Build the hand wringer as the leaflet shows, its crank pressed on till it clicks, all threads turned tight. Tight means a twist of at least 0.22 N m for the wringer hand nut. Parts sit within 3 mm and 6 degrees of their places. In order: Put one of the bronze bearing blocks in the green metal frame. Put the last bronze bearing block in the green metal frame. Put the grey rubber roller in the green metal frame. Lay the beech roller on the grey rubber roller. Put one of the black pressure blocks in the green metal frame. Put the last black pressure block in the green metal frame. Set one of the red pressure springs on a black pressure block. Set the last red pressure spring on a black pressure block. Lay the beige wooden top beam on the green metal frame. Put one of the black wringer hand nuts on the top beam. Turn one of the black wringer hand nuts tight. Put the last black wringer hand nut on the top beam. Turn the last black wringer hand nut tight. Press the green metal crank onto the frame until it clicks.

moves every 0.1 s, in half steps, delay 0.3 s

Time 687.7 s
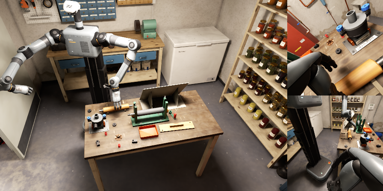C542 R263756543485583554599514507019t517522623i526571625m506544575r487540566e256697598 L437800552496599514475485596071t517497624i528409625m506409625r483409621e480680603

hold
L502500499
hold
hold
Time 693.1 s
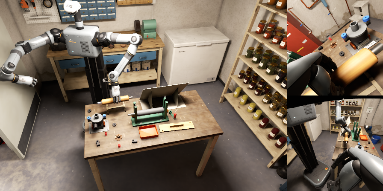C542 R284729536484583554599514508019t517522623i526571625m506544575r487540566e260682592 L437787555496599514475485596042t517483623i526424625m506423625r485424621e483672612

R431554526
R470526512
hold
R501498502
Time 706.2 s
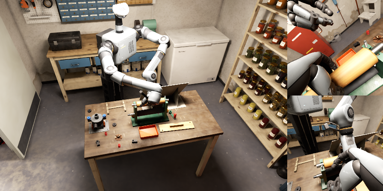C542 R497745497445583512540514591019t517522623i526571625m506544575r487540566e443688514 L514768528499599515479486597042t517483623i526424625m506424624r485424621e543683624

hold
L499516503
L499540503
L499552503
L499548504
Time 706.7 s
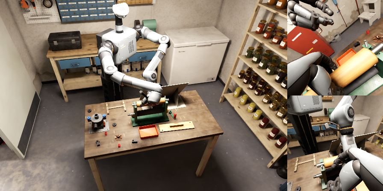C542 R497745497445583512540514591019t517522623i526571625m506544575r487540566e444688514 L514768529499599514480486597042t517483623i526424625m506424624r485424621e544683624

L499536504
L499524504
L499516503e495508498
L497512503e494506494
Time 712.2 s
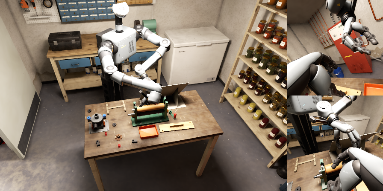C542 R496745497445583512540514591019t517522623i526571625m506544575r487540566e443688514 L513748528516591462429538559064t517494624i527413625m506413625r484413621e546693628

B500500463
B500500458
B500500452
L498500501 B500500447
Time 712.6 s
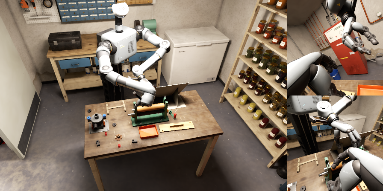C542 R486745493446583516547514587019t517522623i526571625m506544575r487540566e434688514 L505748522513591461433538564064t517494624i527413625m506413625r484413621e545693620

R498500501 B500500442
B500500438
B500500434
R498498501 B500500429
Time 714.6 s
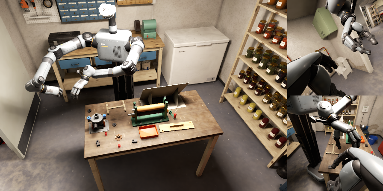C542 R329745530489583555599513499019t517522623i526571625m506544575r487540566e324688586 L364748527471591470527538589064t517494624i527413625m506413625r484413621e469693537

B500500429
B500500433
B500500438
L502498499 B500500443
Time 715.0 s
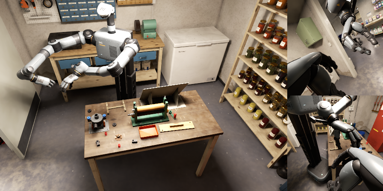C542 R306745559502583556596513477019t517522623i526571625m506544575r487540566e314688614 L340748547465591478546538580064t517494624i527413625m506413625r484413621e445693533

B500500448
R504498499 B500500453
B500500459
R501500497 L501500497 B500500464
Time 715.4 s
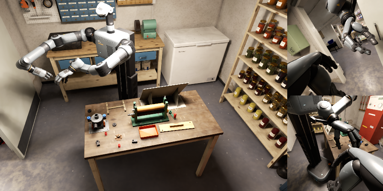C542 R293745585513583554590513459019t517522623i526571625m506544575r487540566e311688638 L324748568462591484561538570064t517494624i527413625m506413625r484413621e424693534

B500499470
B500499476
L504500499 B500499483
R503498497 L503500497500498500500 B500499489
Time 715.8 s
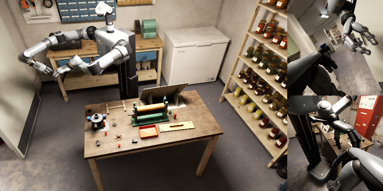C542 R287745604519583552584513448019t517522623i526571625m506544575r487540566e312688654 L315748583460591490569538562064t517494624i527413625m506413625r484413621e411693536

hold
hold
hold
R500502500 L500502500 B500500500
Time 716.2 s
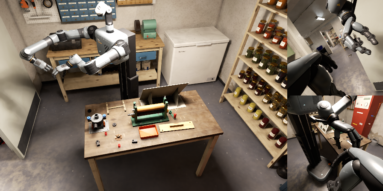C542 R286745612522583551581513443019t517522623i526571625m506544575r487540566e313688661 L312748590459591492572538558064t517494624i527413625m506413625r484413621e405693538

R500512500e500514500 L500512500e500514500
R500530500e500530500 L500528500e500530500
R500544500e500544500 L500544500e500544500
R500552500e500548500 L500552500e501550502
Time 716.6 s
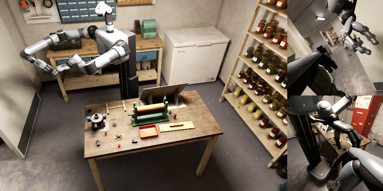C542 R286745612522583551581514443019t517522623i526571625m506544575r487540566e313688661 L312748589459591492572538558064t517494624i527413625m506413625r484413621e404693538

R500550500e500546500 L500550500e501546502
R500544500e500542500 L500544500e500540500
R502542499e500542500 L500542500e500542500
R502542499e500542500 L502542499e500544500
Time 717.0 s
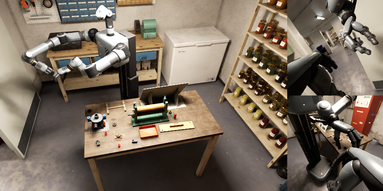C542 R286753613522583551581514443019t517522623i526571625m506544575r487540566e313696661 L312757590459591492572538558064t517494624i527413625m506413625r484413621e404702538

R500534500e499538503 L502534499e501538497
R500518500e499526503 L500518500e499524498
L500504500
hold
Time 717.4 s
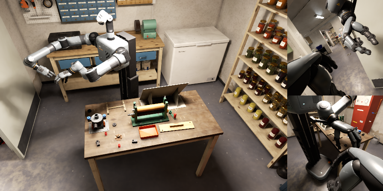C542 R286763613522583551581514443019t517522623i526571625m506544575r487540566e313706661 L312767590459591492572538558064t517494624i527413625m506413625r484413621e404711538

hold
hold
hold
Lt500501500i500499500m500501500
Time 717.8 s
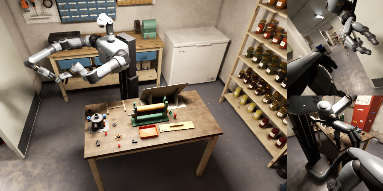C542 R286765612522583551581514443019t517522623i526571625m506544575r487540566e313709661 L312769590459591492572538558064t517494624i527413625m506413625r484413621e404714538

Lt500505501i501494501m500515495r501507499
Lt500512500i501487500m500531481r503531487
Lt500516499i501484499m500539460r503542468
R500500500 Lt500514498i501488498m500527458r502537454
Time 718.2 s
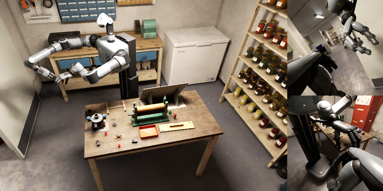C542 R286765612522583551581514443019t517522623i526571625m506544575r487540566e313709661 L312769590459591492572538558064t517494624i527413625m506413625r484413621e404714538

Lm500512471r501517462
hold
Lm500501496r500501493
Lr500500495
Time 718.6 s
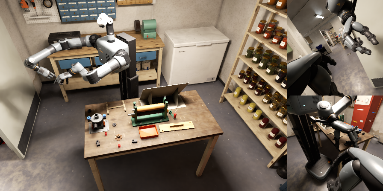C542 R286765612522583551581514443019t517522623i526571625m506544575r487540566e313709661 L312769590459591492572538558068t517509623i529396624m506454588r487456591e404714538

hold
hold
hold
hold
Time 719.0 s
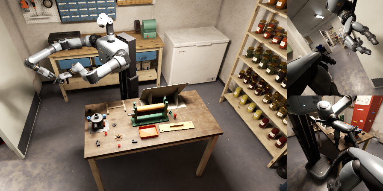C542 R286765612522583551581514443019t517522623i526571625m506544575r487540566e313709661 L312769590459591492572538558071t517513622i529394624m506456575r487460569e404714538

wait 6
L499476456504496486500t500490502i499504502
L499454411510492473500t500484502i499510502
L502444389512492468500t500483501i499511501e540446452
L505450388512492468500t500488500i499512500e539444459
L511458386512494468500t500490500i499510500e542454462
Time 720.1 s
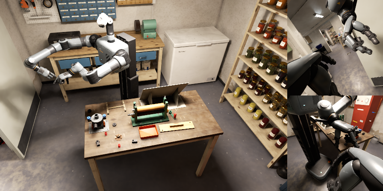C542 R286766613522583551581513443019t517522623i526571625m506544575r487540566e313709661 L312767586463593492573534559068t517511622i529396624m506456575r487460567e406712536

L518470388515496469500t500491500i499510500e547468465
Re499494498 L526486387518498473500t500491500i499511500e551476465
L536502386521498476500t500495500i499510500e553488469
L545512387522500479500t500498500i499510500e557496469
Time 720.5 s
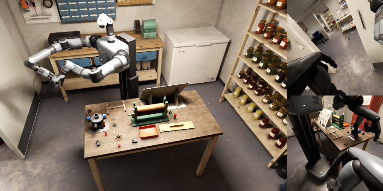C542 R286765612522583551581514443019t517522623i526571625m506544575r487540566e313709661 L314757563486599499575511566042t517493624i527411625m506456575r487460567e415702527

L551520391522500484500i500505500e560502471
Re500504500 L557526395521502486500t500499500i500504500e560506473
L561530400522502490500t500497500e562510476
L564532405521502495500t500496500e565514479
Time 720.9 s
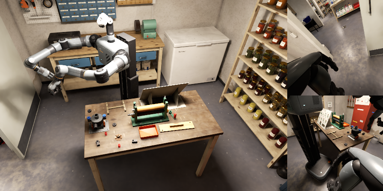C542 R286765612522583551581513443019t517522623i526571625m506544575r487540566e313708661 L322756539504599515574487566028t517485624i526423625m506456575r487460567e427699520

L570534408520502497500t500496499i500504499m500500499e566510483
L575536412517502500500t500498500i500500499m500499500e565512486
L578536413516502503500i500499500e566510490
L579538417515502505500
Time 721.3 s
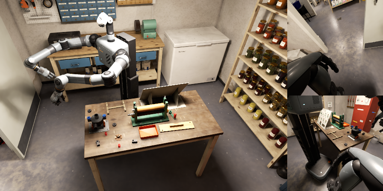C542 R286765613522583551581514443019t517522623i526571625m506544575r487540566e313709661 L336762518511595530574472562024t517483624i526427625m506456575r487460567e440701515

L580538421513500506500
L583538422510500509500m500501500
L586538425507500513500
L587542427505498513500
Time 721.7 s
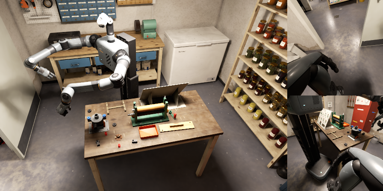C542 R286765612522583551581514443019t517522623i526571625m506544575r487540566e313709661 L352770500509590542575466556023t517481624i526427625m506456575r487460567e454703513

L588544431504498511500
L587548434502498512500e543508508
L588550435498498513500
L587554440496496512500
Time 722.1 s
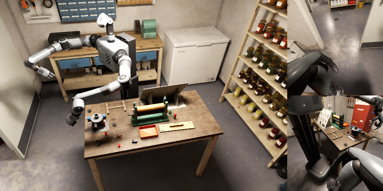C542 R286765612522583551581514443019t517522623i526571625m506544575r487540566e313709661 L370779484502588547578469555022t517481624i526427625m506456575r487460567e467707513

L588558444494496513500
L588558444492496513500
L588558444490496514500
L587558446490496514500
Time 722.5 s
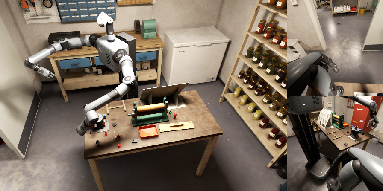C542 R286766612522583551581514443019t517522623i526571625m506544575r487540566e313709661 L389790470492588547579477557022t517481624i526427625m506457575r487460567e476710515

L580556451492496513500
L551536470
L518514490
L500500500
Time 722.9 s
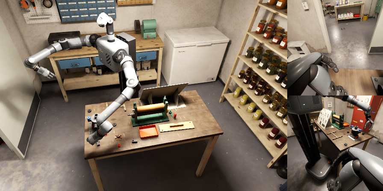C542 R286765612522583551581514443019t517522623i526571625m506544575r487540566e313709661 L407802458482590541579489560022t517481624i526427625m506457575r487460567e481718518

hold
hold
hold
hold
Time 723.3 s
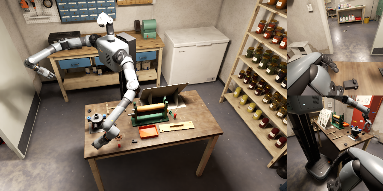C542 R286765612522583551581514443019t517522623i526571625m506544575r487540566e313709661 L414807454478590539579493561022t517481624i526427625m506457575r487460567e481723519

L497498499
hold
hold
hold
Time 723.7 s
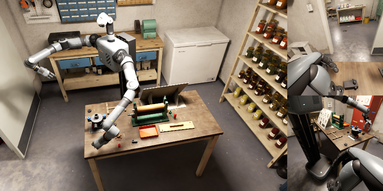C542 R286765612522583551581514443019t517522623i526571625m506544575r487540566e313709661 L414807454478590539579493561022t517481624i526427625m506457575r487460567e481722519

hold
L500522511498498501500e504500499
L495542523498496501500
L494546525
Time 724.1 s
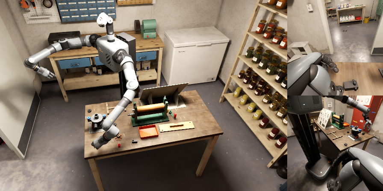C542 R286765612522583551581514443019t517522623i526571625m506544575r487540566e313709661 L413807454478590539579493561022t517481624i526427625m506457575r487460567e481722519

L494540519500498500500
L495536515
L495528510
L498516507
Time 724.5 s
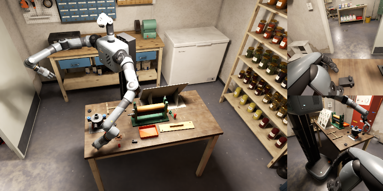C542 R286765612522583551581514443019t517522623i526571625m506544575r487540566e313709661 L412814458477590538578493563022t517481624i526427625m506457575r487460567e481724519

L501506502
L500500500
hold
Lt500497500i500504500
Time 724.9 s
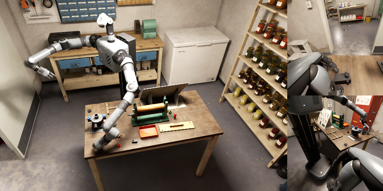C542 R286765612522583551581514443019t517522623i526571625m506544575r487540566e313709661 L411820460477590538577493563022t517481624i526427625m506457575r487460567e480727520

Lt500495500i500506500
Lt500495500
Lt500495500i500506500
Lt500495500i500506500
Lt500496500i500506500
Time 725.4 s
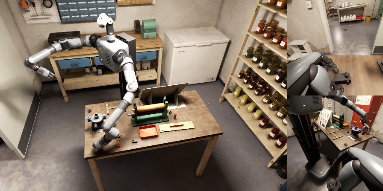C542 R286765612522583551581514443019t517522623i526571625m506544575r487540566e313709661 L411820460477590537577493563018t517478624i526430625m506457575r487460567e480727520

Lt500496500i500506500
Lt500495500i500506500
Lt500499500i500502500
Lt500491497i499509496m500500499r500500499
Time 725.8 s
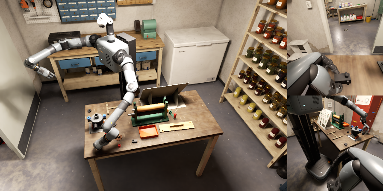C542 R286765612522583551581514443019t517522623i526571625m506544575r487540566e313709661 L411819460477590537577493563009t517473624i525437625m506457575r487460567e480727520

Lt502483494i499518492m500500497r500500497
Lt503476491i498523489
Lm500500497r500500497
Lm500500497r500500497
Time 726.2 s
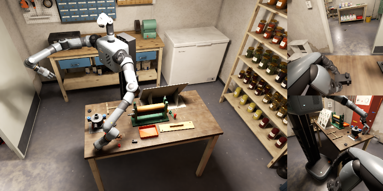C542 R286765612522583551581514443019t517522623i526571625m506544575r487540566e313709661 L411819460477590537577493563007t517471624i525440625m506457575r487460567e480727520

L500498500m500500497r500500497
L500484500t506478493m500500497r500500497
L500468500
L500446500m500500497r500499497
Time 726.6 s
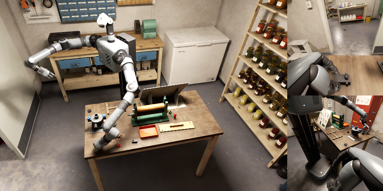C542 R286765612522583551581514443019t517522623i526571625m506544575r487540566e313709661 L411819460477590537577493563004t514469623i525441625m506456571r487460563e480727520

L501436502
L501456502t507478493m500500497r500499498
L501484502
Lt507478492m500499498r500499499
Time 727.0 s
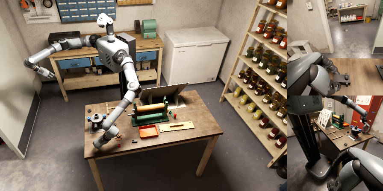C542 R286765612522583551581514443019t517522623i526571625m506544575r487540566e313709661 L411813460477590537577493563004t514469623i525441625m506456568r487460560e483723519

hold
hold
hold
hold
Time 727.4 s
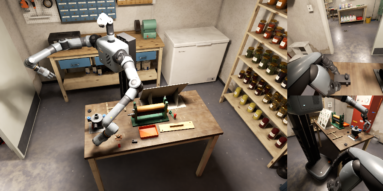C542 R286765612522583551581514443019t517522623i526571625m506544575r487540566e313709661 L411807460477590537577493563004t515469623i525441625m506456565r487459558e486719519

hold
hold
L500448500e515458499
L500396500
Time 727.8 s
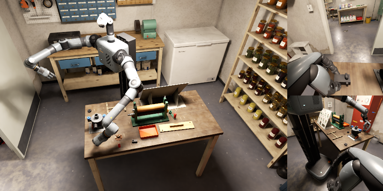C542 R286765612522583551581514443019t517522623i526571625m506544575r487540566e313709661 L411807460477590537577493563004t515469623i525441625m506455564r487458557e486719519

L500368500
L499372504t508478493i498523490m500500499r500499499
L498372501
L499374498
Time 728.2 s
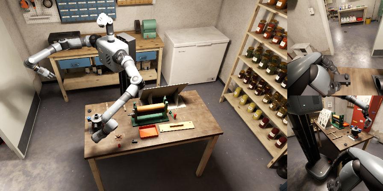C542 R286765612522583551581514443019t517522623i526571625m506544575r487540566e313709661 L411794460477590537577493563004t515469623i525441625m506455564r487458557e489711519

L499374498
L498374501
L500374500
L500382500
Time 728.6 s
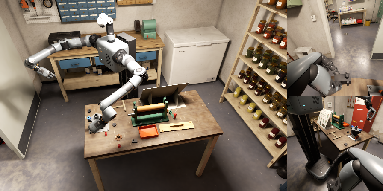C542 R286766612522583551581514443019t517522623i526571625m506544575r487540566e313709661 L411766460477590537577493563005t517470623i525441625m506455563r486457556e495697522

L500426500
hold
L499500498
hold
